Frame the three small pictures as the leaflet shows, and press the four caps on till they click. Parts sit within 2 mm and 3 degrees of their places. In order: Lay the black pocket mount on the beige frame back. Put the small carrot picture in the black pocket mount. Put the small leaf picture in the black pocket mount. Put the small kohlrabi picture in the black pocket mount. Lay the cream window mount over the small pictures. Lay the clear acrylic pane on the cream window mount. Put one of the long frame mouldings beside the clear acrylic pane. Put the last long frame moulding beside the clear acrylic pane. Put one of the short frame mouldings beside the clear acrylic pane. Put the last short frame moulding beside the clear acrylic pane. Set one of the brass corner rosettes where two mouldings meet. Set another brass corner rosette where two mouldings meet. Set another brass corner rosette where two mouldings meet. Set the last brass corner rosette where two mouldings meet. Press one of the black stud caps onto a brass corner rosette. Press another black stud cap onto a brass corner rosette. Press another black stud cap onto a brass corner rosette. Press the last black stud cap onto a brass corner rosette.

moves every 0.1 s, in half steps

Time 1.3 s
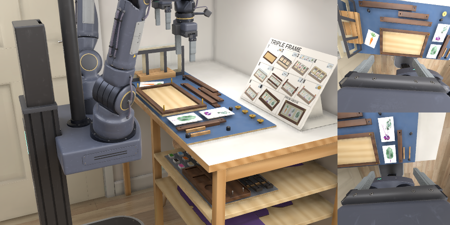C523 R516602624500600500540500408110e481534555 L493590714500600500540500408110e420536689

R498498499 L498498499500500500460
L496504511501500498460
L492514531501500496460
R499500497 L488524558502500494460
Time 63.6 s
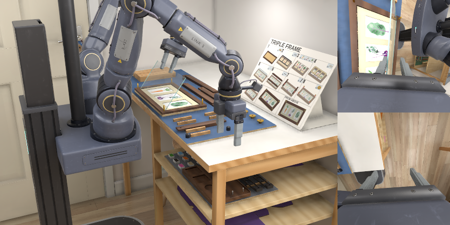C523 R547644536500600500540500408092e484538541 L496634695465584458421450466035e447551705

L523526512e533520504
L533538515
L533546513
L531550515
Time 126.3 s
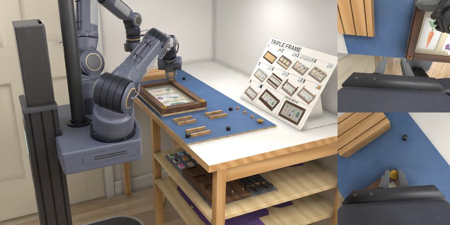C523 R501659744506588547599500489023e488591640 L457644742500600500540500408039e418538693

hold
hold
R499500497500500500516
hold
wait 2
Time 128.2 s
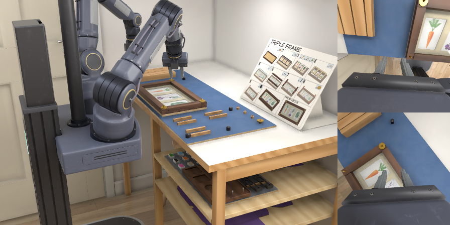C523 R509647712506588547599500489039e500562616 L457644742500600500540500408039e418538693

R523496393
R523496393
R523498395
R522498397
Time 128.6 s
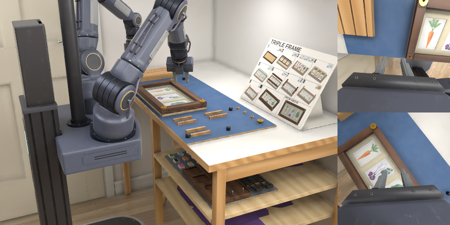C523 R514646689506588547599500489039e504552598 L457644742500600500540500408039e418538693

R523496395
R521496394
R520496396
R523496395
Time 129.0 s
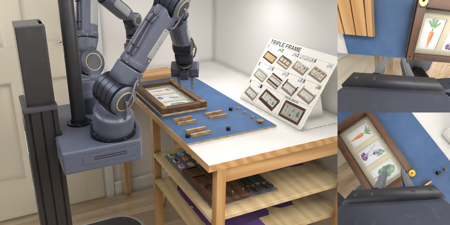C523 R519646667506588547599500489039e505546580 L457644742500600500540500408039e418538693

R523496393
R523498393
R523498395
R523496393
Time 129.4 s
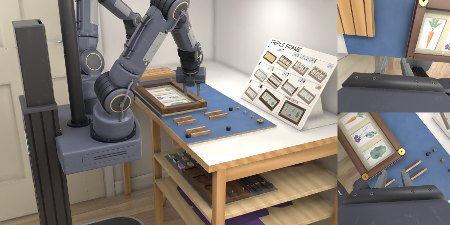C523 R524645644506588547599500489039e504544560 L457644742500600500540500408039e418538693

R521496394
R520498396
R523498395
R522496397
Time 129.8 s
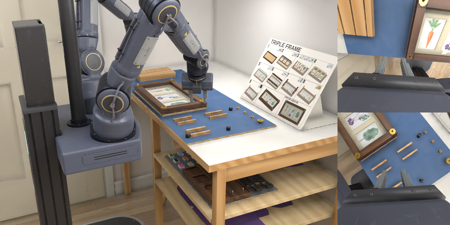C523 R529645621506588547599500489039e497544542 L457643742500600500540500408039e418538693

R522496397
R523498395
R523498393
R524498391
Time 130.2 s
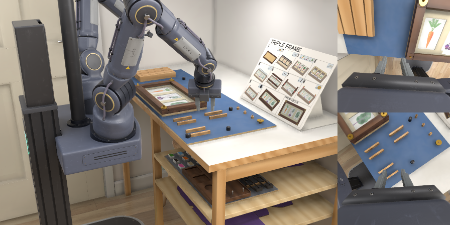C523 R534644598505588547599500488039e486542532 L457643742500600500540500408039e418538693

R521498394
R522496397
R523496395
R523498395e487504484
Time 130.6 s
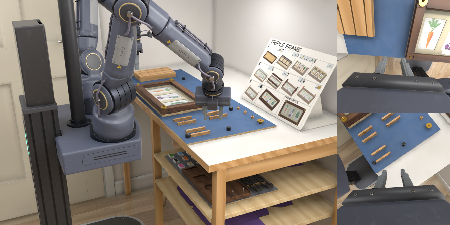C523 R539643576506588547599500489039e480541530 L457643742500600500540500408039e418538693

R521498394
R522498392
R521496399
R519498409
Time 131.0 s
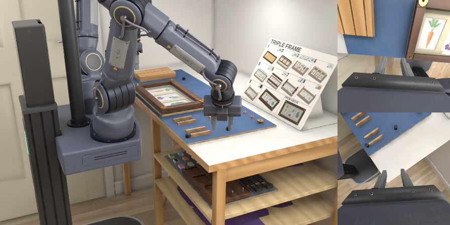C523 R544643553505588547599500489039e479543526 L457643742500600500540500408039e418538693

R516498422
R513498436
R507498449
R504498469
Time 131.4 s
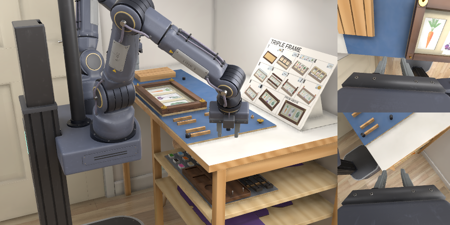C523 R547643540505588547599500489039e480546522 L457643742500600500540500408039e418538693

hold
hold
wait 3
R499498502
hold
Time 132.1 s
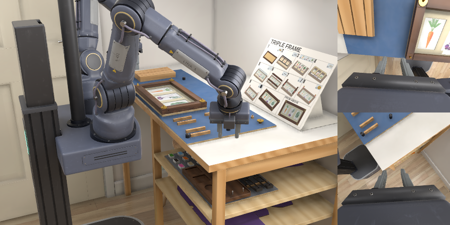C523 R547643540505588547599500489039e481546522 L457643742500600500540500408039e418538693

hold
hold
L512492487501502498500
L528486473499506497500
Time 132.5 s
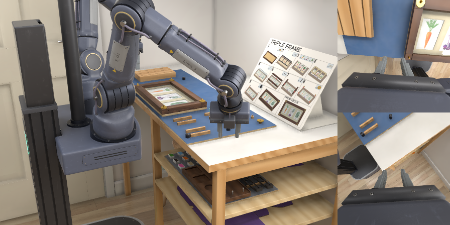C523 R547643540505588547599500489039e481546522 L459642740501600500539500408039e418538693

L552490452500512496500
R498500499 L571498436499516491500
L581502427499518491500
L581504427499518491500
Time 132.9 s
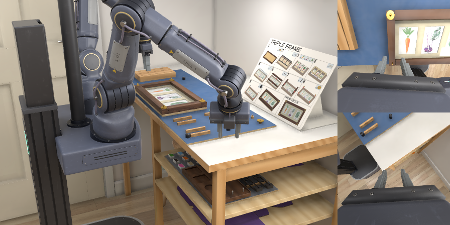C523 R547643540505588547599500489039e481546522 L475642727506600499527498404039e419537691

L581506427497518490500
L578506428497518490500
L579506426497518490500
L579504426498518488500
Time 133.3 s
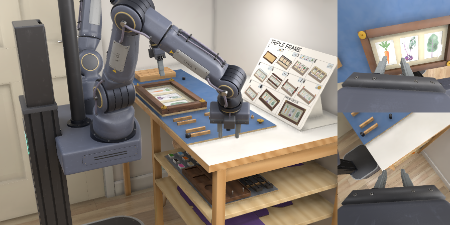C523 R547643540505588547599500489039e481546522 L491644712511599497515495401039e426538692

L581504427500518489500
L581504427499518491500
L578504428497518490500
L578504428498518488500
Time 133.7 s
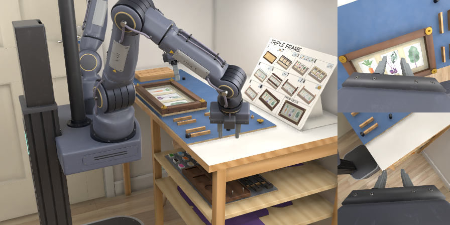C523 R547643540505588547599500489039e481546522 L511645694519598494499494400039e436540692

L578506428498518488500e560510485
L578504428498518488500e561514483
L579504426499518491500
L578504428499518491500
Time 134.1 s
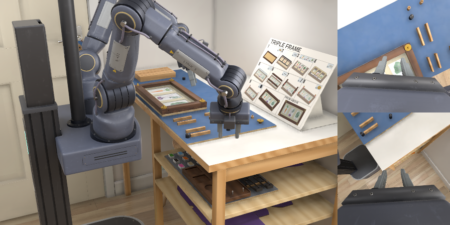C523 R547643540505588547599500489039e481546522 L529646678524597490485494401039e450543688

L579504426498520488500
L578504428498520488500
L579504426498518488500
L581504427499518491500
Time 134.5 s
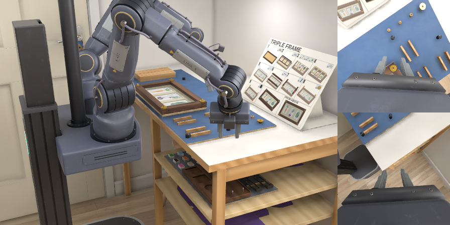C523 R547643540505588547599500489039e481546522 L547648662529594485471494405039e463549684

L578504428499518491500
L578504428498518488500
L579504426498518488500
L578504428498518488500
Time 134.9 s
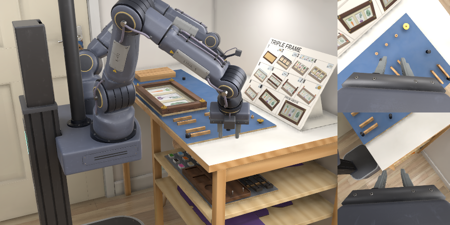C523 R547643540505588547599500489039e481546522 L565649646533592480457496410039e476557678

L579502426498518488500
L578502428499518491500
L578504428499518491500
L575508431497516490500
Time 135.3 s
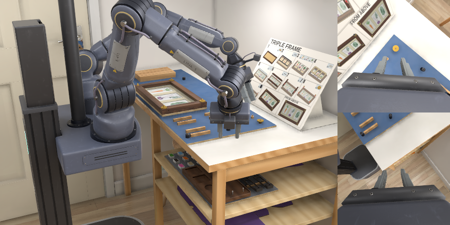C523 R547643540505588547599500489039e481546522 L582650630536590475445498416039e489570669

L559518444497512490500
L541532463499510493500
L520540482
L506538496
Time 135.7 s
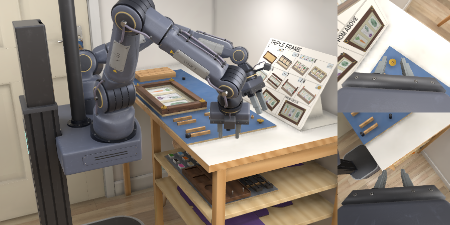C523 R547643540505588547599500489039e480546522 L590658622537588472440499420039e496583662

L499520502
L497506501501500498500
L497498503
hold
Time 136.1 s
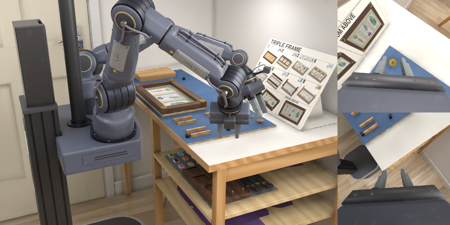C523 R547643540505588547599500489039e480546522 L590659623538588472440500420039e496584662

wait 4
L497498503
hold
hold
hold
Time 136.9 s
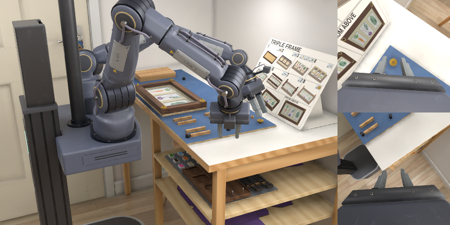C523 R547643540505588547599500489039e481546522 L590659623538588472440500420039e496584662

L495510502
L494524504
L497530503
L497524501
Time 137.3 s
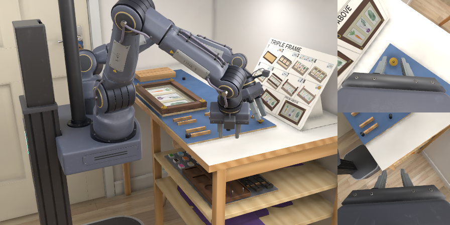C523 R547643540505588547599500489039e481546522 L590664623538588472440500420039e497586663

L497512501
hold
hold
L497498501500500500461
hold
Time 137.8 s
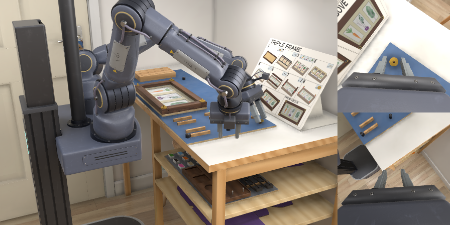C523 R547643540505588547599500489039e481546522 L590666623538588472440500420039e497587663

hold
hold
hold
hold
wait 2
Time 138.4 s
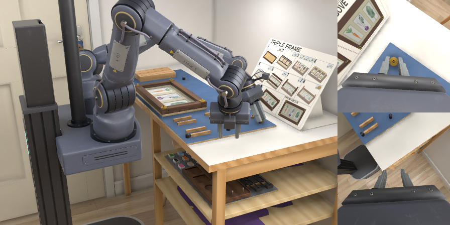C523 R547643540505588547599500489039e481546522 L589666623538588472440500420023e497587663

L498474499
L496448500
L486428509
L470426522
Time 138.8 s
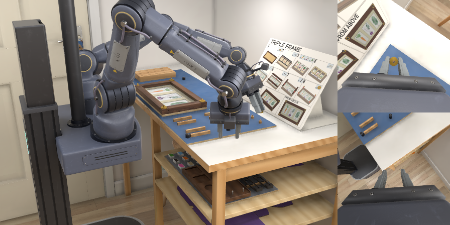C523 R547643540505588547599500489039e481546522 L589657624538588472440500420023e495581664

L444450542
L424480560
L415496567
L413498566
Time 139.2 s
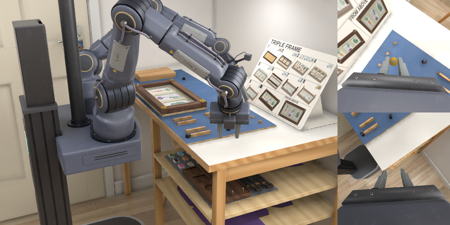C523 R547643540505588547599500489039e481546522 L572650637538588472440500420023e484566675

L413500566
L412500568
L415498567
L415498567
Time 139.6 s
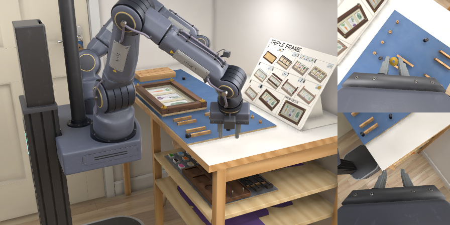C523 R547643540505588547599500489039e481546522 L554650651538588472440500420023e471556687

L415498567
L415498567
L416500565
L416500565
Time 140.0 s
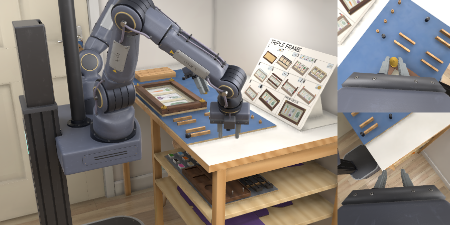C523 R547643540505588547599500489039e481546522 L535650666538588472440500420023e455551698

L416500565
L416498565
L416498565
L416500565
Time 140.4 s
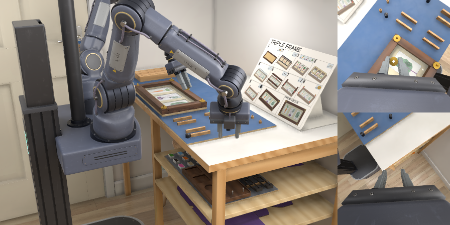C523 R547643540505588547599500489039e481546522 L517650680538588472440500420023e438548705

L416500565
L415500567
L415498567
L416498565
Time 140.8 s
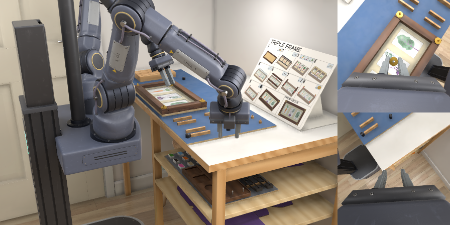C523 R547643540505588547599500489039e481546522 L499650695538588472440500420023e421545706

L415500567
L418500566
L415500567
L416500565
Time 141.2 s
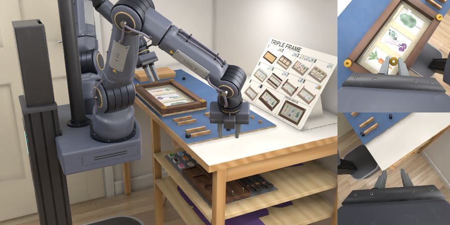C523 R547643540505588547599500489039e481546522 L481650709538588472440500420023e410543702

L416500563
L419500562
L432504552
L444508542
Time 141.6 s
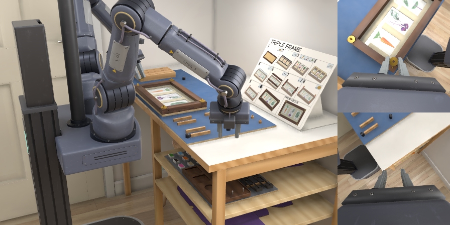C523 R547643540505588547599500489039e481546522 L465651722538588472440500420023e406542699

L466520525
L487528510
L497520503
L498506499
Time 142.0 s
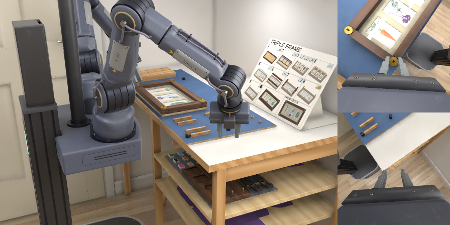C523 R547643540505588547599500489039e481546522 L462655724538588472440500420023e405544703

hold
hold
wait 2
L501500498
hold
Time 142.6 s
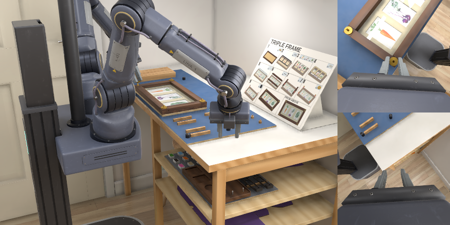C523 R547643540505588547599500489039e481546522 L462655724538588472440500420023e405544703

hold
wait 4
L498502499
L499506497
L499510497
